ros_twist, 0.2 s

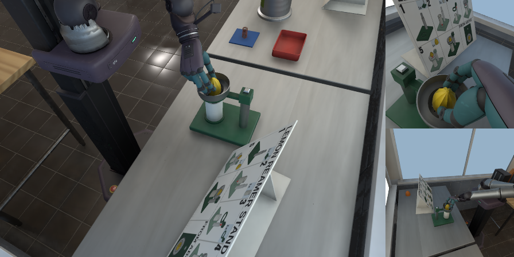R 458 14 184, 44 7 -90, 16 -99 1, 34, tips 16 21 124, 24 69 126, 7 71 125, -10 42 56, -22 42 51. Base. Camera 673 -529 760, -29 52 -81, 92 38 -9

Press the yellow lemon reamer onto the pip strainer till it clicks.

twist: {linear: {x: -0.003, y: -0.001, z: -0.016}, angular: {x: 0.00, y: 0.00, z: 0.00}}
gripper: {position: 0.018}
thumb: {thumb_x: 0.000, thumb_y: 0.000, thumb_z: 0.000}
index: {index_x: 0.000, index_y: 0.000, index_z: 0.000}
middle: {middle_x: 0.000, middle_y: 0.000, middle_z: 0.000}
ring: {ring_x: 0.000, ring_y: 0.000, ring_z: 0.000}
little: {little_x: 0.000, little_y: 0.000, little_z: 0.000}
cmd_vel: {linear: {x: 0.000, y: 0.000}, angular: {z: 0.00}}
